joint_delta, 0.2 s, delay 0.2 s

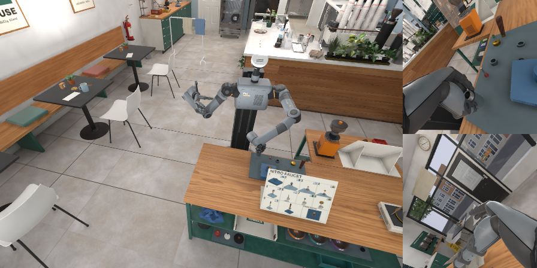R joints 4 31 57 119 -86 81 -118, 418 -365 515, 42 91 1, 90 -42 -10, 96, tips 17 -13 122, 29 106 123, 6 107 125, -18 107 121. L joints 80 33 -95 79 -86 101 8, 441 83 86, 1 0 -100, 58 -81 1, 24, tips 17 -28 123, 25 -68 125, 6 -67 124, -14 -42 56. Torso joints 679. Base. Camera 1649 -282 1315, -74 -8 -67, -11 99 0

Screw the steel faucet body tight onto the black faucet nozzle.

L540509479537436498369485t501486496i499508498m500506498r500500500 B500500500
